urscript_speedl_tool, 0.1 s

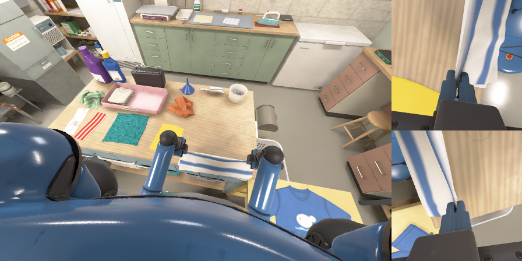R 301 709 234, -1 98 19, 20 -19 96, 2. L -67 709 300, 22 96 15, -20 19 -96, 8. Base. Camera 798, 0 85 53, 100 0 0

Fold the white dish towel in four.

speedl(in_tool([-0.001, 0.115, 0.049, 0.16, 0.01, 0.01]), a=5) # right
rq_move(255) # right
speedl(in_tool([-0.009, -0.121, 0.046, -0.16, -0.18, -0.04]), a=5) # left
rq_move(241) # left
set_base([0.000, 0.000, 0.00])
